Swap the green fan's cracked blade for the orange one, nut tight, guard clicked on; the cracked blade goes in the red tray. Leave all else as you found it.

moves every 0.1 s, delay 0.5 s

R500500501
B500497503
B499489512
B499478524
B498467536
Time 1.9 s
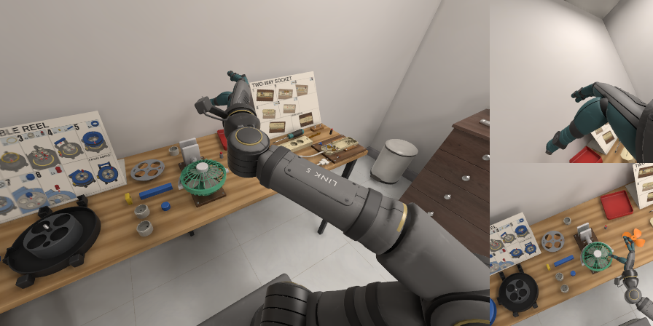C540 R485541368434517573562457566080t513490603i518589604m503590605e562563270

B498457547
B499448557
B499440565
B499435571
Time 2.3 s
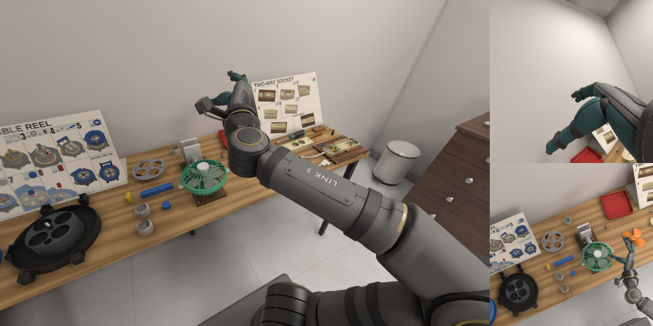C540 R486540368434517573562457566080t513490603i518589604m503590605e562563270

B499431575
B500429577
B500429577
B500431576
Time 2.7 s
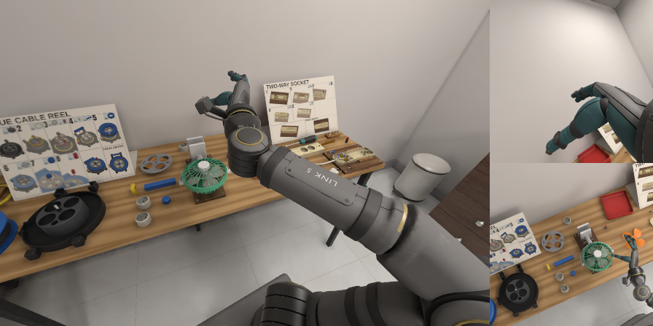C540 R486540368434517573562457566080t513490603i518589604m503590605e562563270

B499434572
B499440565
B499448557
B499457548
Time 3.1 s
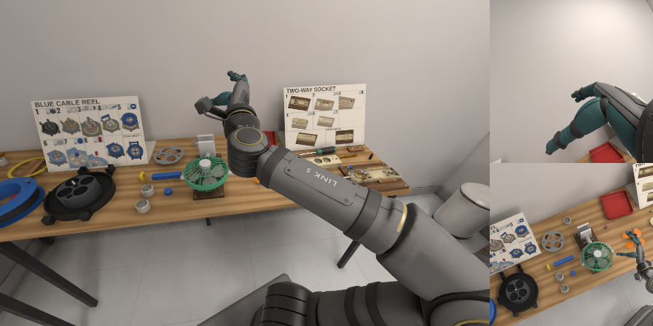C540 R485541368434517573562457566080t513490603i518589604m503590605e561563270

B498466537
B498477525
B499488513
hold
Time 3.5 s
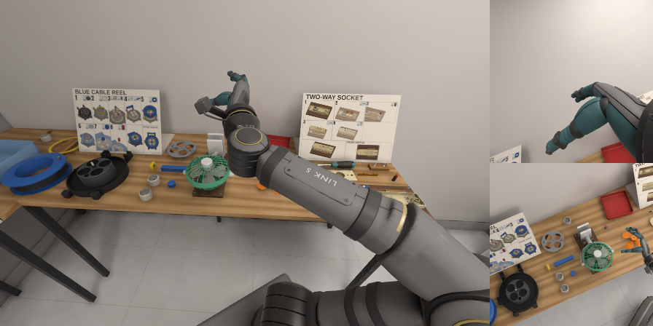C540 R485541368434517573562458566080t513490603i518589604m503590605e561563270

hold
hold
hold
hold
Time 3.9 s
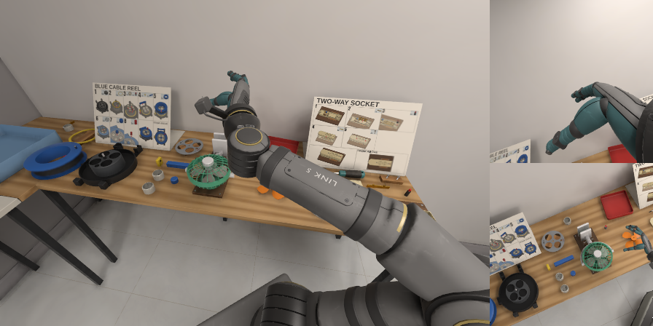C540 R485541368433517573562458566080t513490603i518589604m503590605e561563270

Rm500498500
Ri498500500m500483498
Ri496500500m500460486
Ri495500500m501452466
Rm502464461
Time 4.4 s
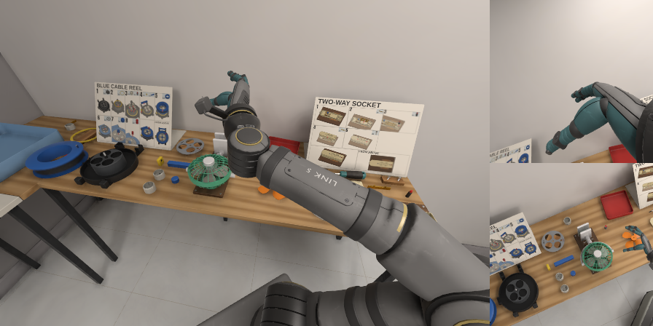C540 R485541368434517573562457566080t513490603i518589604m503590605e562563270

Rm502484470
hold
hold
hold
R500501502
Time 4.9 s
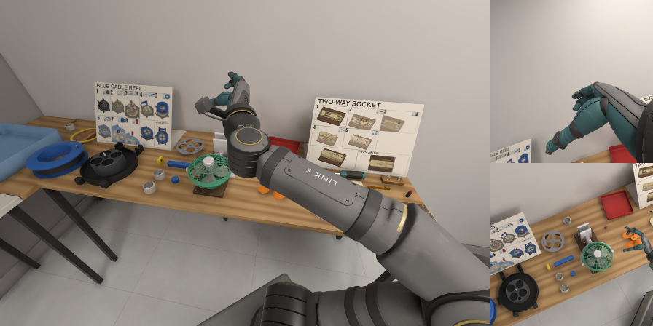C540 R485541368434517573562457566064t513490603i514589604m504545584e562563270

R500505506497501500500
R501512514494503500500
R502521523490505500500
R504531531485508500500e483487512
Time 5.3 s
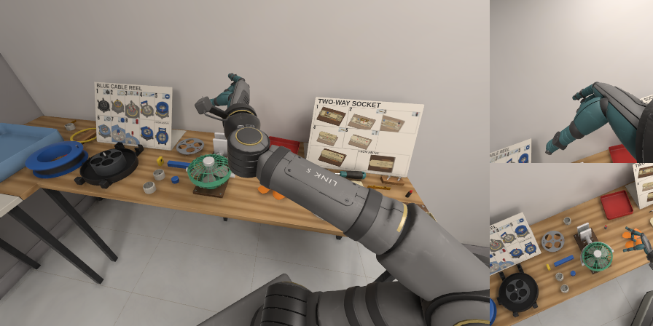C540 R485541368434517573562457566060t513490603i513587604m505536563e562563270

R506541538481511500500e477484516
R510551543478514499500e471481519
R515558545475518498500e464479520
R521562544474522498500e456479521
R527564541473525497500e449480521
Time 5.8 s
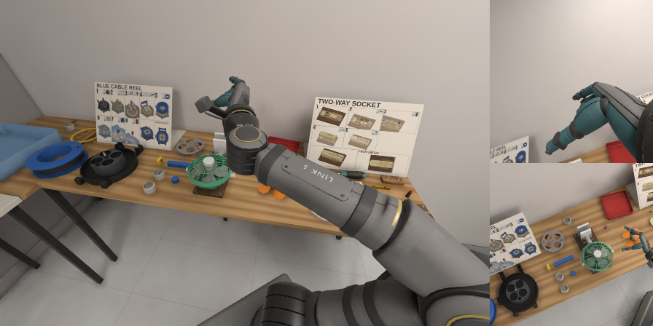C540 R486545372436521574564462567060t513490603i513587604m505536563e559560272

R533561535474528497500e443483520
R537554528477531496500e437486519
R539544520480533496500e432491516
R537533511483533495500
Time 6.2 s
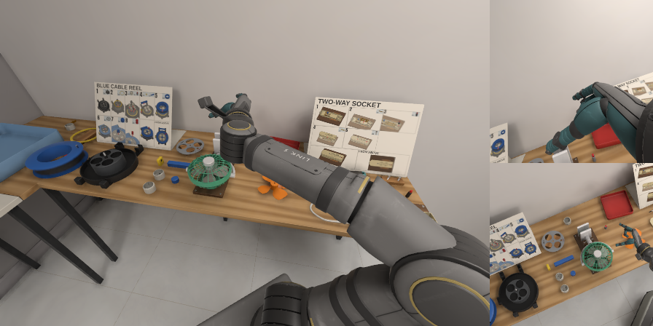C540 R490561385447540575574477564060t513490603i513587604m505536563e549554278

R530522503487531496500e425502508
R519515496490528497500e424508503
R506510490492523498500e423514498
R492507485494518500500e424521493
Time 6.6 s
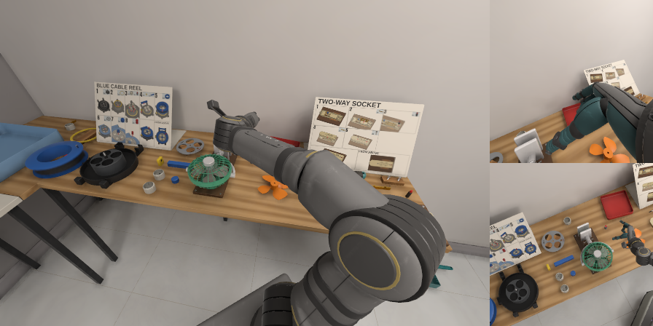C540 R501581396472562573590490543060t513490603i513587604m505536563e530549284

R480505483497513501500e427527488
R470502483500508503500e432532484
R462498484503504504500e438536481
R455494486505500506500e445540479
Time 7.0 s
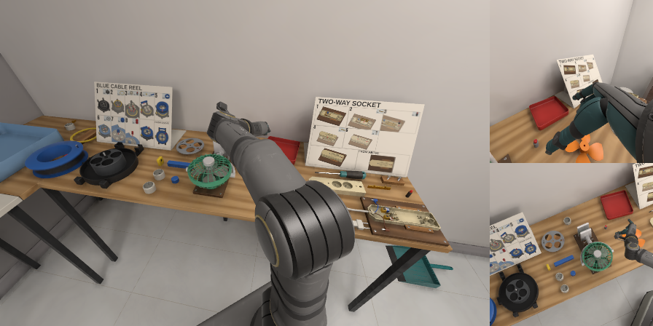C540 R511589397498573568599490513060t513490603i513587604m505536563e507551285

R450489487508496506500e452541478
R446486487510493506500e459542477
R445483487511491505500e465540477
R446483487511489504500e471538479
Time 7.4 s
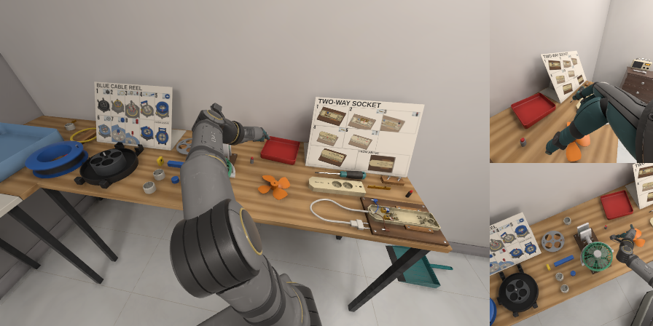C540 R505591392507575565600491499060t513490603i513587604m505536563e485560281

R448483488510488503500e477535481
R453485488509488503500e483531483
R460487489508490502500e488525486
R469490491506492502500e491520490
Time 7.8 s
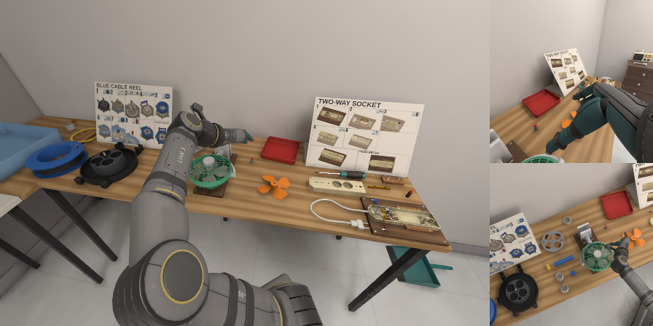C540 R490587388500570572600497502060t513490603i513587604m505536563e471572274

R479493494504494501500
hold
hold
hold
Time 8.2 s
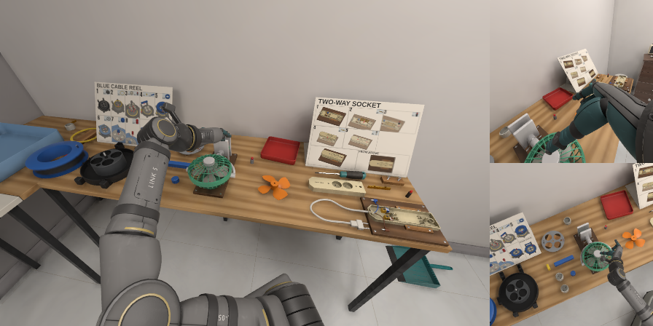C540 R473582384489561578599500514060t513490603i513587604m505536563e465583268

hold
hold
hold
hold
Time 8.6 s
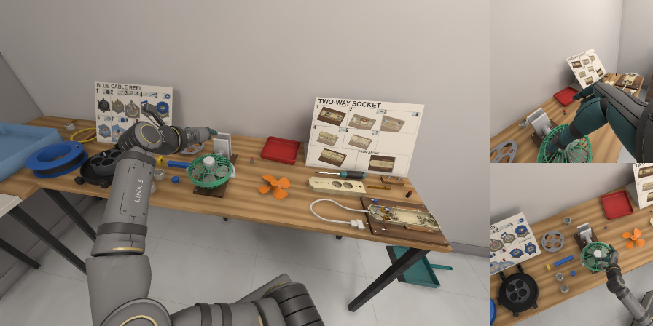C540 R466580382483558580598500521060t513490603i513587604m505536563e464586267

R502500501
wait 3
R501514501t500501501i500498501
R501530501t500504501i500496501
R500550502
R500560502i500499500
R500558501t500512503i500488502m500500498
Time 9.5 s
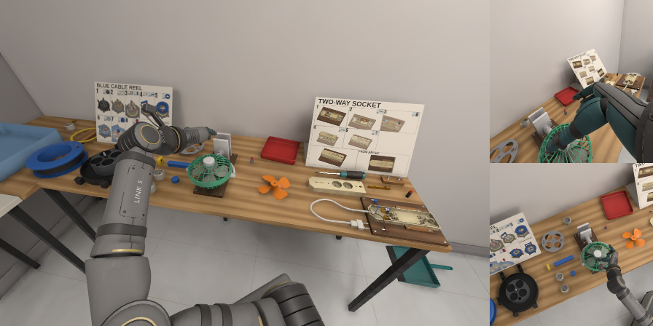C540 R466580382483558580598500521060t513490603i513587604m505536563e464586267

R501548500t500501500i500499500m500500499
R502531500t500506501i500493501
Rt500516501i501483500m500500498
R501506501t499500500i500501500m500500501
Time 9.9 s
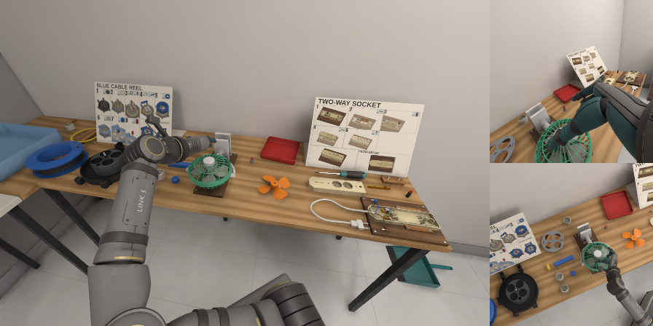C540 R466592382483557580598500521054t513493604i513583605m505536563e462590264

Rt500494499i500509499
Rt500489498
hold
R501501502t500499499i500501499
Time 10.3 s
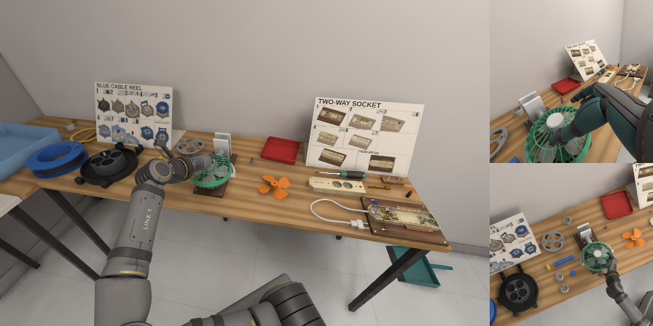C540 R466604382483557580598500521041t513501606i513574607m505536561e461596262

R502507510t500503500i500498500
R503514519t500504500
R503521528t500504500i500496500
R504524532t500504500
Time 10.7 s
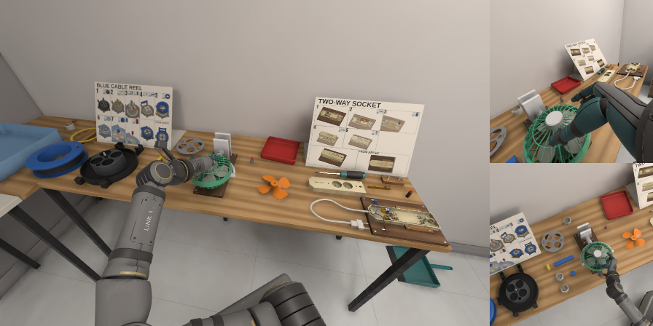C540 R466605382483557580598500521050t513496605i513583606m505536563e461596262

R504524532t500504500
R504521528t500504500i500497500
R503515519
Rt500503500i500497500
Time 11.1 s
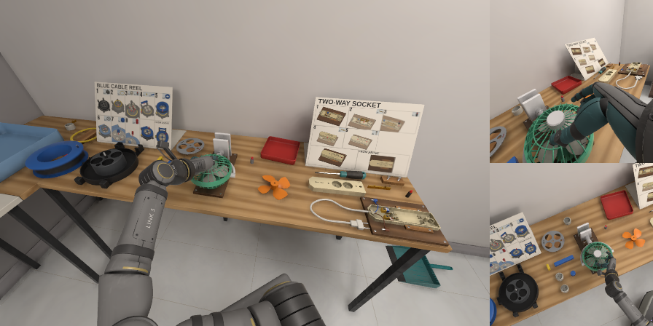C540 R467608386483558580598500521046t513500605i513580606m505536563e460596265

Rt500503500i500497500
R501501502
R501500501t500503500i500497500
Rt500503500
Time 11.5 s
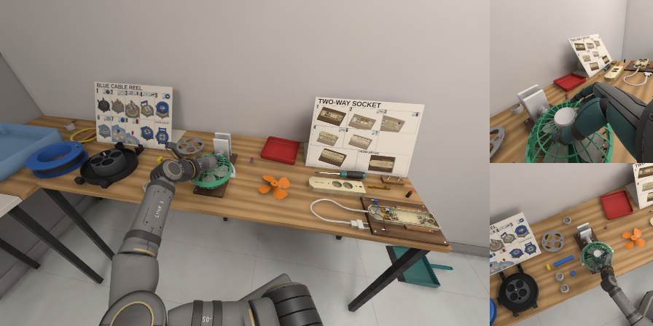C540 R467615395483558580598500521040t513504605i513576606m505536563e458598273

Ri500497500
Rt500503500i500497500
Rt500503500
Rt500503500i500497500
Rt500504500i500496500
Rt500504500
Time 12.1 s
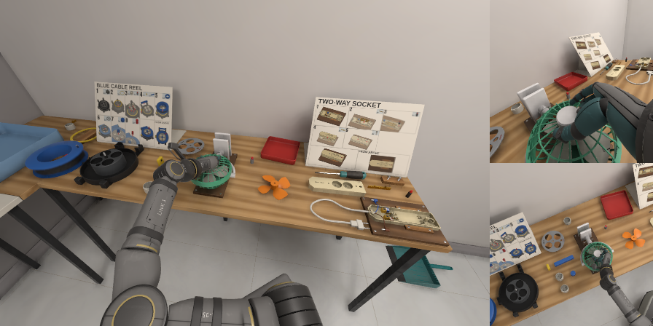C540 R468616396483558580598500521032t513509605i513571606m505536563e458599274

Rt500504500i500495500
Rt500499500i500495500
Ri500494500
Rt501510499i501489498m500500499
Rt503533490i504468488m500500498
Rt505545481i507458478m500500497
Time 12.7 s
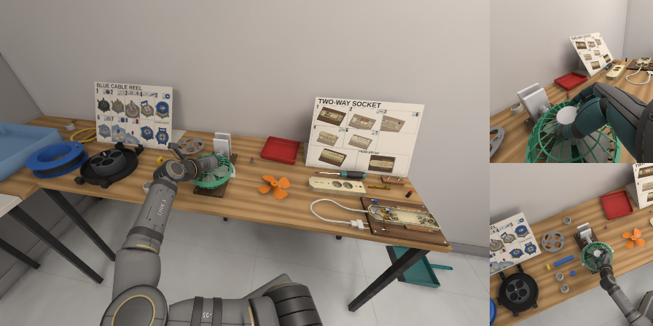C540 R468616396483558580598500521026t513513605i513566606m505536563e458599274

Rt505544480i507459477
Rt506547475i508455472m500500497
Rt506550470i509452466m500500497
Rt507552467i510450463
Ri510449463m500500497
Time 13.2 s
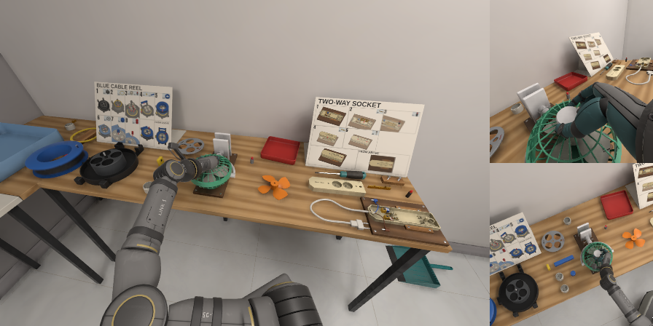C540 R468616396483558580598500521021t513515605i513561605m505536561e458599274

Rt507548469i510447463
hold
Rt507547470m500500498
R505497500
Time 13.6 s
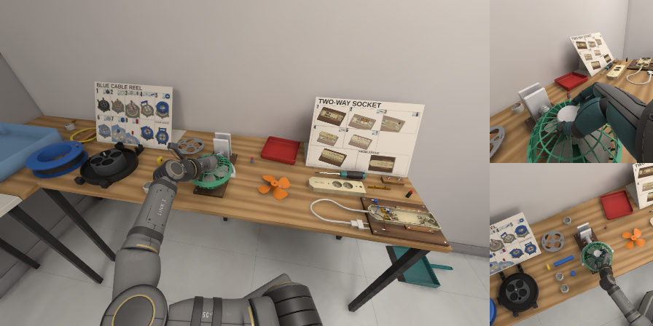C540 R467616396483557580598500521019t513519604i513564605m506536557e458599274

R505495500
R505493500m500501498
R505491499
R505490499
R505489499501501500500
R501493500t507543472i511443462
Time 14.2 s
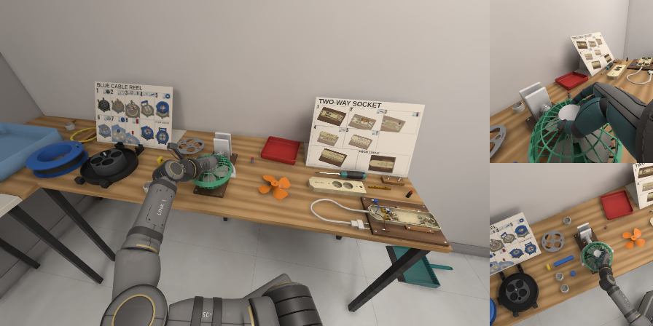C540 R467616396483558580598500521018t513520604i513565604m506537554e458598274

R500494501
R501494501
R501493501
R501493501
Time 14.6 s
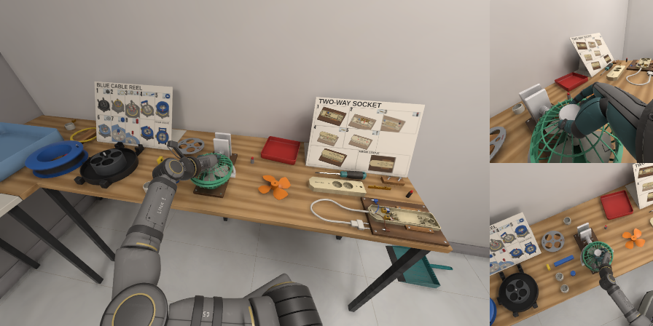C540 R468614396483558580598500521017t513523603i512568604m506538553e458597274

R501492500
R501492500
R501491500
hold
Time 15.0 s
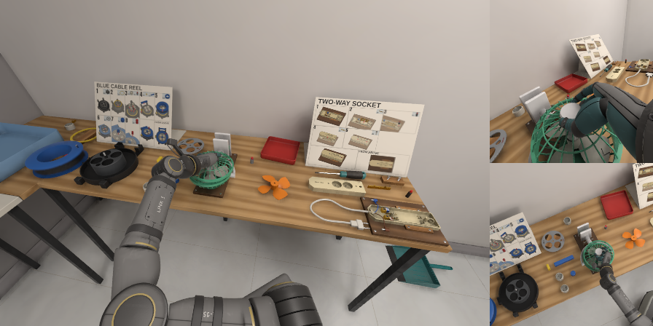C540 R468612396483557580598500520016t513525603i512570603m506538553e459597274

hold
R501498501
hold
hold
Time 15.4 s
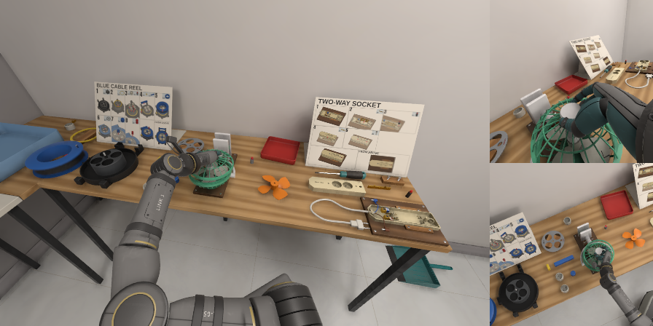C540 R468609396483557580598500520016t513525603i512570603m506538553e459596274

hold
R507490494500502500500t504537478i509445472
R516481486500504500500t503531484i508450479m500501499
R529479473500506500500t502525489i506455485
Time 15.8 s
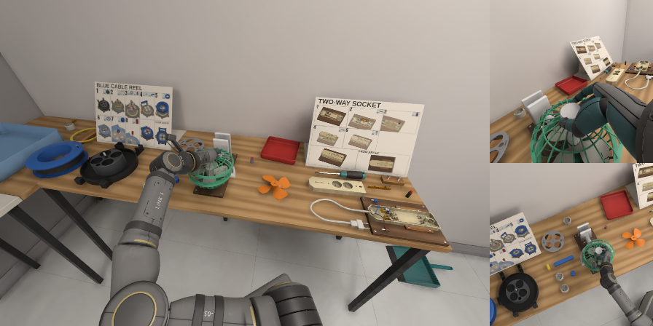C540 R468608396483557580598500520016t513525603i512570603m506538553e459595275

R540484462500507501500t501518494i505461490
R548492455500508501500t501513497i504468494
R552498452500508500500t501516496i503475494
R552506452499509500500i503480495m500500501
R550516454499510500500t503520495i502482495
